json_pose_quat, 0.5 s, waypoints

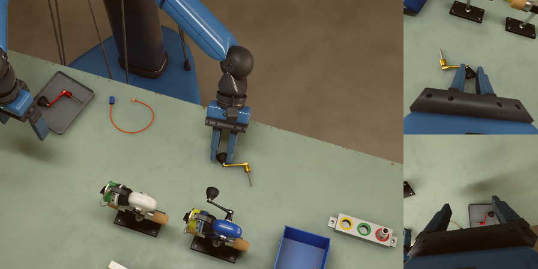R 500 77 132, 8 6 -99, -8 -99 -7, 94. L 369 496 20, 70 10 -70, 14 -99 0, 26. Camera 899 707 1343, -38 -19 -90, -37 93 -4
{"right": {"position": [0.500, 0.077, 0.132], "rotation": [0.034, -0.998, 0.043, -0.038], "gripper": 0.094}, "left": {"position": [0.369, 0.496, 0.020], "rotation": [0.028, -0.921, -0.063, -0.384], "gripper": 0.026}}

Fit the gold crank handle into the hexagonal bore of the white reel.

{"left": {"position": [0.374, 0.491, 0.047], "rotation": [0.023, -0.920, -0.056, -0.387], "gripper": 0.016}}
